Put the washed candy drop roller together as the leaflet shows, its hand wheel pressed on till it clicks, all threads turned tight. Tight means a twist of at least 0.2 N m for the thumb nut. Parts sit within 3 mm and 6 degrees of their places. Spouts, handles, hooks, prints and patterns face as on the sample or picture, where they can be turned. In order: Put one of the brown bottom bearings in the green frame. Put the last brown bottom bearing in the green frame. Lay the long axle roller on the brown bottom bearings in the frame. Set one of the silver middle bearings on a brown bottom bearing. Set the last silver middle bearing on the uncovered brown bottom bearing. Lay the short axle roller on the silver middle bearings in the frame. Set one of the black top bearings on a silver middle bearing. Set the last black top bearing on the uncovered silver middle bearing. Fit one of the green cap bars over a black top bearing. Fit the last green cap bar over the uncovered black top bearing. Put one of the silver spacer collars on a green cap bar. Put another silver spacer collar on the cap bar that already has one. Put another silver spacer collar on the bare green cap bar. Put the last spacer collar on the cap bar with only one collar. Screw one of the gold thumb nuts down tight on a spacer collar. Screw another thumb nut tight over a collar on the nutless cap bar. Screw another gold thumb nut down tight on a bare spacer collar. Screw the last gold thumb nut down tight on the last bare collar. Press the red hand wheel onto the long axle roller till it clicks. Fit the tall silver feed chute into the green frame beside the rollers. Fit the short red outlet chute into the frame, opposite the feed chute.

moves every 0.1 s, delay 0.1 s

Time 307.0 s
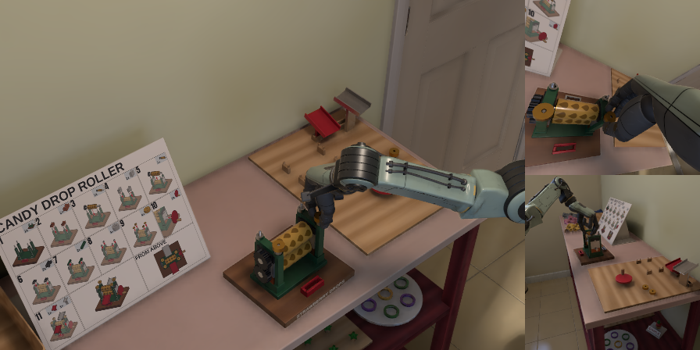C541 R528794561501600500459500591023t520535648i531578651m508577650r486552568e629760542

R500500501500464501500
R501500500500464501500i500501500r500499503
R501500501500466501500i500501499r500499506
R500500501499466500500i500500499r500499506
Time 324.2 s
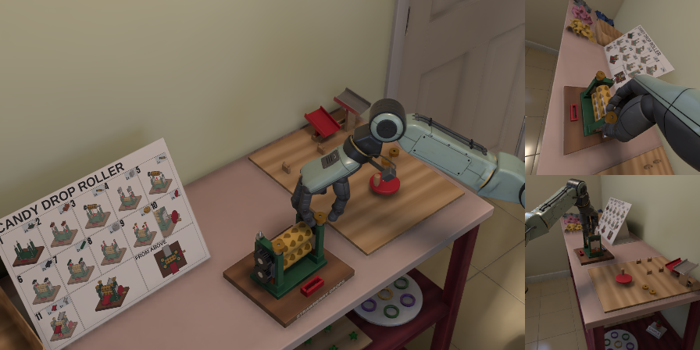C541 R529794561500600500403500477027t520533649i530579650m508579650r487548577e635762554

R499500501499465500500r500500502
R499500502499465499500
R500500501499465499500r500500501
R500500500500465499500
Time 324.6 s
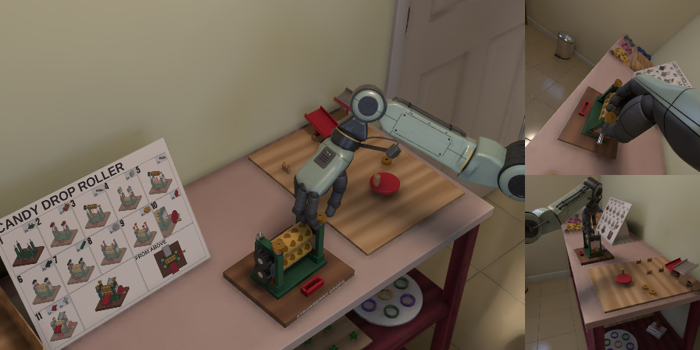C541 R528794562500600500429500430027t520533648i530579650m508579650r487548579e624757560

R499500501500465499500
R499499501500465499500i500498499m500498499
R500499500500471500500t500503500i500495499m500495499
R500500500499479500500t500504500i500495500m500495500
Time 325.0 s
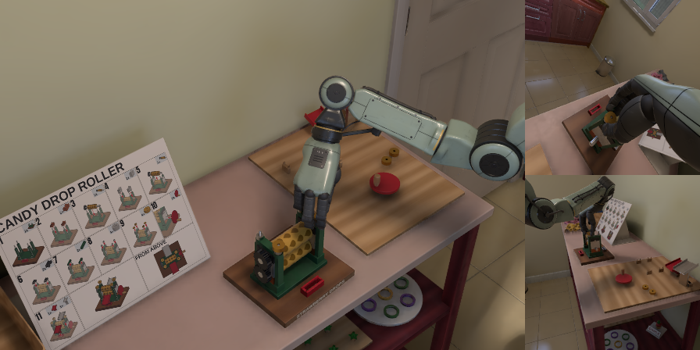C541 R528794562500600501475500403026t520533648i530578650m508578650r487548579e610748565

R500500500500489499500t500504500m500496500
R500499500500496499500t500501500i500500499m500499500
Rt501517495i499492497m499493496r500500498
Rt503531488i498485495m499486493r500500496
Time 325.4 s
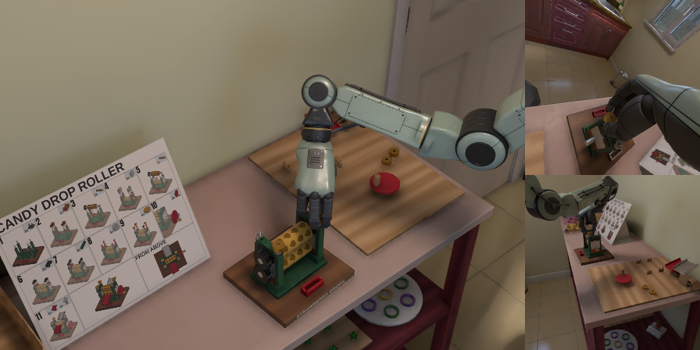C541 R528794562500600500490500401021t520535649i530576650m508575650r487548579e607745566

R500500500500501500500t504539483i497482493m499482491
R501499500500505500500t504536484r500500496
R501499500501511501500t502529489i498485495m500485494r500500497
R501500500501519501500t502525491i499487496m500487495r500500497
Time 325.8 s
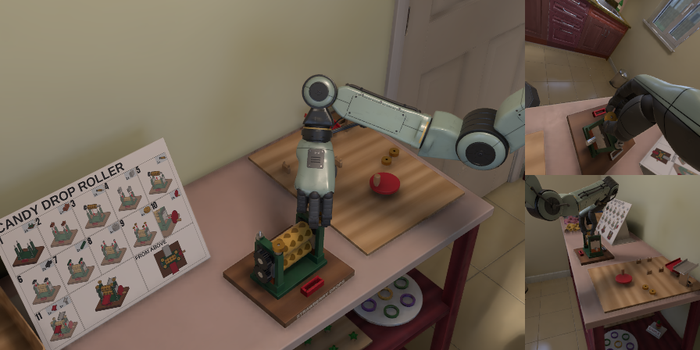C541 R528795562501600500484500401016t520539648i530574649m507574649r487549574e609748565

R501500500500527500500r500501497
R501500500500531500500i497488496r500501497
R501500500500532500500t504529489i497487495m499485493r500501497
R501500500500532500500t504527490i497488496m499485494r500501497
